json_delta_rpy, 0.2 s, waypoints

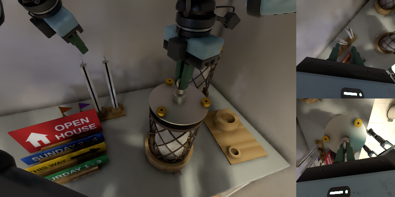R 470 35 1133, 0 1 -100, -63 -78 0, 8. L 496 340 1177, 49 10 -87, -36 -88 -30, 36. Base. Head 18 44. Camera 175 26 1352, 68 22 -70, 31 -95 0

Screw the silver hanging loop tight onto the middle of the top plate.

{"right": {"position": {"x": -0.2, "y": -1.7, "z": -1.0}, "rotation": {"roll": 0.2, "pitch": 0.0, "yaw": 26.9}, "grip": 0.40}, "left": {"position": {"x": 0.1, "y": -0.7, "z": 0.1}}, "base": {"forward": 0.0, "left": -0.1, "turn_left": 0.0}, "head": {"pan": -0.1, "tilt": 0.0}}
